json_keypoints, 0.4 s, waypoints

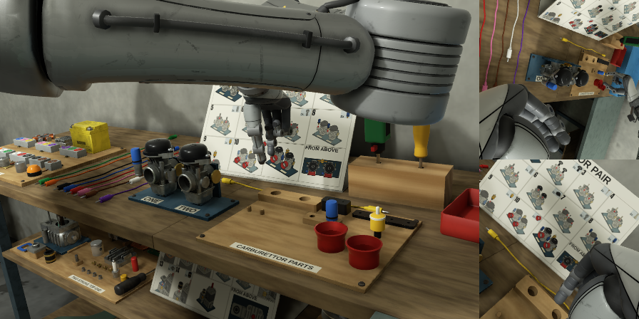R 633 -156 960, 0 2 -100, 98 20 0, 17, tips 15 27 134, 16 74 136, 6 47 79, -11 43 71. L 576 361 1159, -58 -80 18, -27 39 88, 22, tips 15 -31 134, 25 -69 136, 6 -70 135, -11 -70 131. Base. Camera -33 -636 1204, 74 60 -30, 61 -79 -8
{"right": {"points": [633.2, -158.3, 1080.4, 615.0, -160.1, 960.3, 651.3, -152.8, 960.4], "thumb": [14.7, 27.2, 134.1], "index": [16.5, 74.2, 135.6], "middle": [6.4, 46.6, 79.4], "ring": [-10.7, 43.3, 71.4]}, "left": {"points": [645.0, 456.4, 1137.5, 570.3, 368.8, 1177.5, 581.5, 352.4, 1140.5], "thumb": [15.4, -31.4, 134.4], "index": [24.8, -69.0, 135.6], "middle": [6.3, -70.0, 135.4], "ring": [-11.2, -70.2, 131.3]}, "base": [0.0, 0.0, 0.000]}

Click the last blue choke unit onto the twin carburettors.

{"right": {"points": [651.0, -281.7, 1042.1, 632.5, -281.4, 922.1, 669.4, -281.4, 922.1], "thumb": [14.8, 27.0, 134.1], "index": [16.0, 73.3, 135.5], "middle": [6.2, 46.9, 79.2], "ring": [-10.3, 43.9, 71.4]}, "left": {"points": [645.0, 455.9, 1137.6, 570.3, 368.4, 1177.6, 581.5, 352.0, 1140.6], "thumb": [15.5, -31.8, 135.2], "index": [24.8, -69.2, 135.6], "ring": [-11.2, -70.5, 131.3]}, "base": [0.0, 0.2, 0.000]}
